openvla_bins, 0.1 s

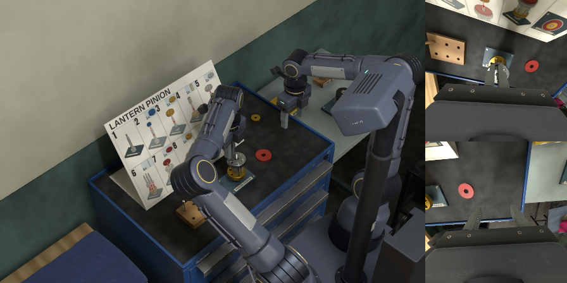R 254 -73 1981, 3 70 72, 72 -51 47, 65. L 51 35 1884, 3 70 72, 59 -59 55, 6. Base. Camera 1504, -3 -69 -72

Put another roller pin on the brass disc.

128 128 128 128 128 128 151 128 128 128 128 128 128 0 128 128 128
